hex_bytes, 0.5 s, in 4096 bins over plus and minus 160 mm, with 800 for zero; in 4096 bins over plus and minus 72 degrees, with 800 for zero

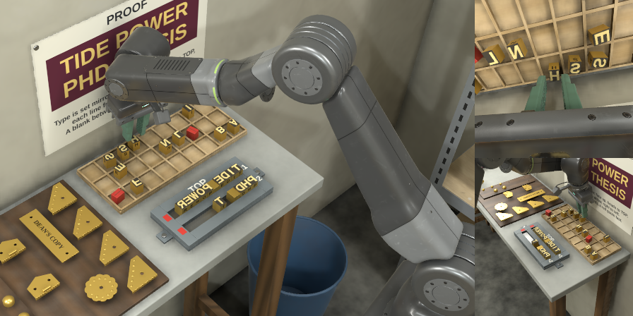R -117 1096 1129, -10 99 14, -80 0 -61, 21. Camera 1149, 6 71 70, 100 -8 0

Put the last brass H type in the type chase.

82E8108D18047FA815CF0
